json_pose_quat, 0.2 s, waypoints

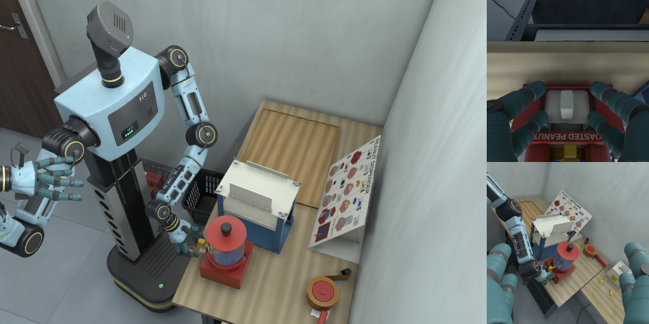R 248 -333 622, 51 75 -41, 85 -41 33, 112, tips 19 -66 131, 19 66 131, -19 66 131, -19 -66 131. L 402 -104 65, 53 14 -84, -26 96 0, 43, tips 19 30 131, 19 -30 131, -19 -30 131, -19 30 131. Base. Camera 938 -624 1480, -34 52 -78, 83 56 2
{"right": {"position": [0.248, -0.333, 0.622], "rotation": [0.163, -0.658, -0.520, -0.519], "gripper": 0.112, "thumb": [0.019, -0.066, 0.131], "index": [0.019, 0.066, 0.131], "middle": [-0.019, 0.066, 0.131], "ring": [-0.019, -0.066, 0.131]}, "left": {"position": [0.402, -0.104, 0.065], "rotation": [0.282, -0.128, 0.950, 0.037], "gripper": 0.043, "thumb": [0.019, 0.030, 0.131], "index": [0.019, -0.030, 0.131], "middle": [-0.019, -0.030, 0.131], "ring": [-0.019, 0.030, 0.131]}, "base": [0.000, 0.000, 0.000]}

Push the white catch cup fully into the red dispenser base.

{"right": {"position": [0.247, -0.333, 0.622]}, "left": {"position": [0.363, -0.114, 0.095], "rotation": [0.282, -0.128, 0.950, 0.039], "gripper": 0.069, "thumb": [0.019, 0.043, 0.131], "index": [0.019, -0.043, 0.131], "middle": [-0.019, -0.043, 0.131], "ring": [-0.019, 0.043, 0.131]}}
